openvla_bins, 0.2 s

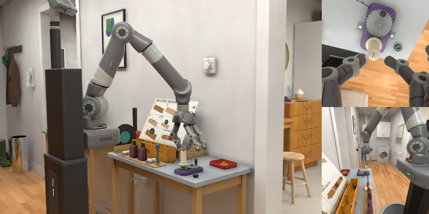R 114 189 1755, 3 100 9, 77 4 -64, 35, tips 0 -30 176, 30 100 174, 0 28 178, -30 103 173. Camera 501, -1 -100 -9

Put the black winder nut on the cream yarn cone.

138 119 115 128 107 126 63 128 127 128 128 135 123 128 128 128 128 134 124
